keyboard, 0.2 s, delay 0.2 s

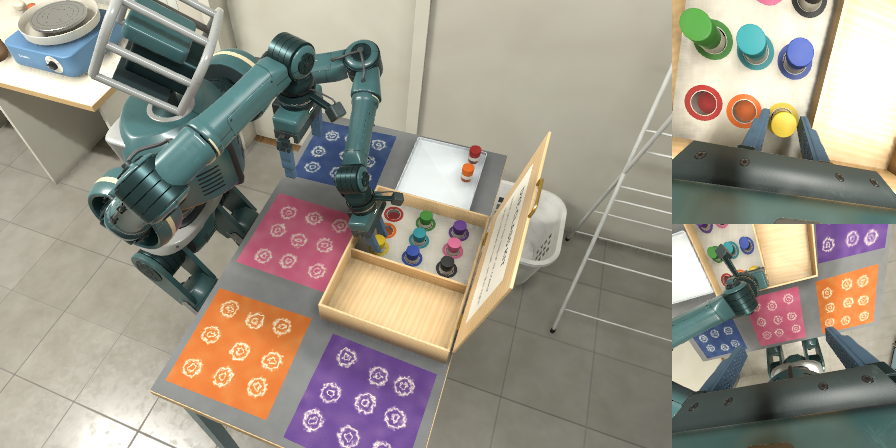R -94 687 708, 0 100 0, -39 0 -92, 110. L 59 1034 738, 30 94 -13, -39 -1 -92, 40. Base. Camera 1091, -4 79 61, 100 5 0

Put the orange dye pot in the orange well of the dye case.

L> d1 r18 w1
